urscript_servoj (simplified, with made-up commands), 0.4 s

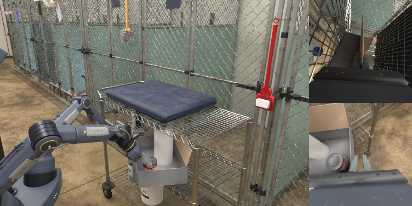R joints -27 54 15 69 -65 45 -122, 640 108 725, 65 13 -75, 19 -98 0, 14. L joints 60 48 0 82 104 76 -51, 527 572 643, 98 -16 8, -5 20 98, 3. Torso joints 200. Camera 758 -886 1371, -9 94 -33, 100 9 0
right: servoj([-0.4779, 0.9396, 0.2670, 1.2049, -1.1351, 0.7883, -2.1252])
right: rq_move(223)
left: servoj([1.0480, 0.8447, 0.0069, 1.4318, 1.8137, 1.3207, -0.8958])
left: rq_move(248)
set_torso([0.200])

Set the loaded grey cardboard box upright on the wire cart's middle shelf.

right: servoj([-0.6644, 0.8048, 0.0608, 1.7031, -1.6311, 0.6372, -1.3642])
left: servoj([1.0485, 0.8460, 0.0072, 1.4343, 1.8181, 1.3191, -0.9045])
left: rq_move(255)
